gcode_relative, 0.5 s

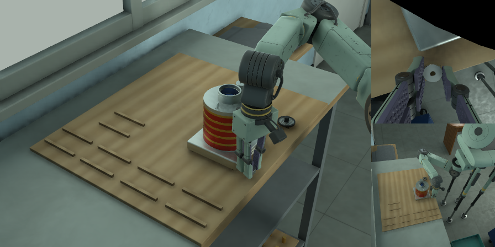R 477 149 49, 0 0 -100, -34 -94 0, 23. Base. Camera 88 918 780, 48 -65 -59, -81 -59 -1

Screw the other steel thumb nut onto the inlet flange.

G91 G1 X13.7 Y-3.3 Z69.1 A0.2 B-0.1 C-12.9 S13.2
